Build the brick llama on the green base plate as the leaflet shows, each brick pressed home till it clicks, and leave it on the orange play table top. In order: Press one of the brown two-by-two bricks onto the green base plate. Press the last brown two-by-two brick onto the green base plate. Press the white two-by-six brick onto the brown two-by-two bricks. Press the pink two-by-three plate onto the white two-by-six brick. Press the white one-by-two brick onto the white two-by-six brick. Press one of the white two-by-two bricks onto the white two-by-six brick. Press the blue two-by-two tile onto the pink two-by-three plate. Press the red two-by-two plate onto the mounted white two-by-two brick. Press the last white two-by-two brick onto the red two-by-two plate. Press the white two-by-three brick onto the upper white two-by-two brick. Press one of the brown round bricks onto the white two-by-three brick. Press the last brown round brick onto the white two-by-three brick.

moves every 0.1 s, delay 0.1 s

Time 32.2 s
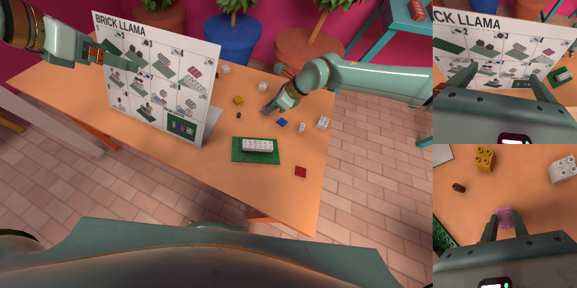C562 R547614348465592520551500586031e608540283 L440554337541571558582500442110e369555269

R493468480500494500500e509481492
R488472465500489500500e513484488
R485480455500486500500e514488486
R483486450499484500500e512491487
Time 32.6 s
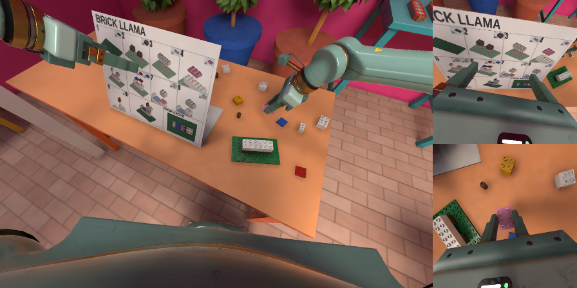C562 R543602338463591518541499591031e612533279 L440554337541571558582500442110e369555269

R482488447499484500500e509492489
R482489447499484500500
R482491448499484500500
R483494451499485500500
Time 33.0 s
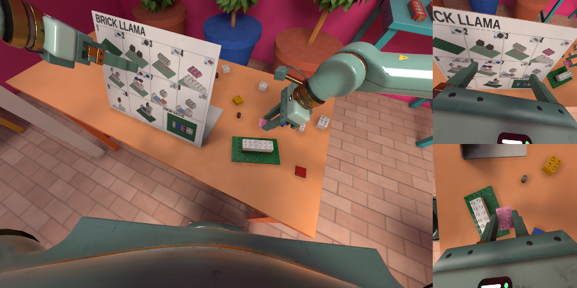C562 R536597316460591509519499598031e617529274 L440553337541571558582500442110e369555269

R489506465499489500500
R494516482499494500500
R497514493
hold
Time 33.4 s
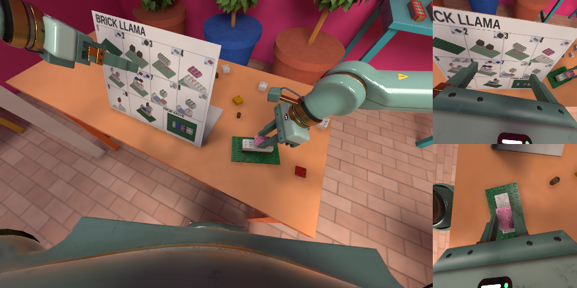C562 R532600304460591502506500600031e618530273 L440554337541571558582500442110e369555269

hold
hold
hold
R501502500
R501505500500501500500
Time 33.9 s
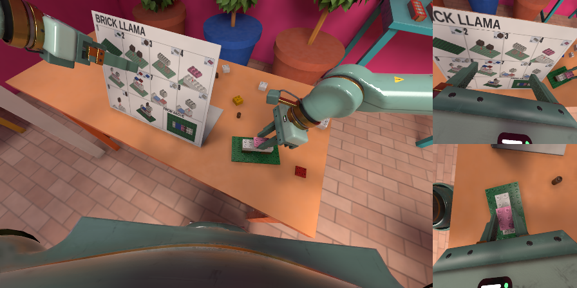C562 R532600304460591502506500600031e618531273 L440554337541571558582500442110e369555269

R500506500
R500506500
R500506500
R500507499
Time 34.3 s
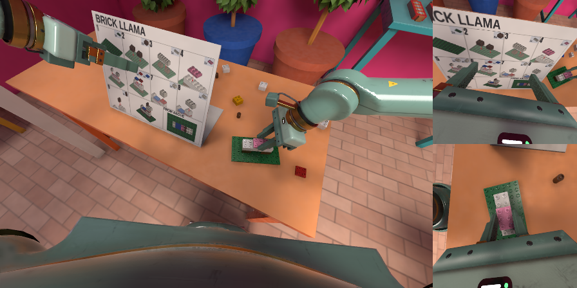C562 R532603304459591503507500600031e618532274 L440553337541571558582500442110e369555269

hold
hold
hold
R500507500
R500510500
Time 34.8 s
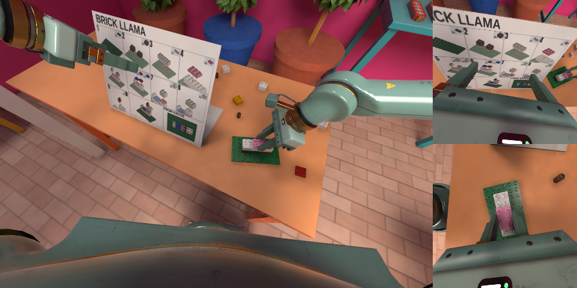C562 R532603304459591503507500600031e618533274 L440554337541571558582500442110e369555269

hold
hold
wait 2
R500505499
R500501499499500499515
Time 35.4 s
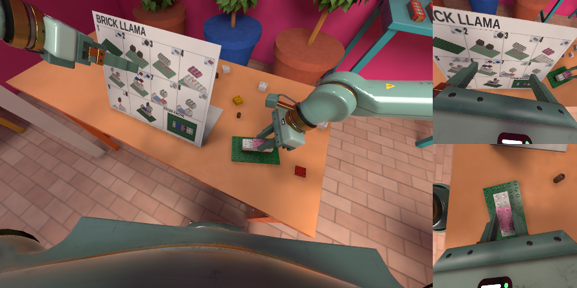C562 R532604305459591503507500600031e618533274 L440554337541571558582500442110e369555269

hold
R500500499
hold
R501497500
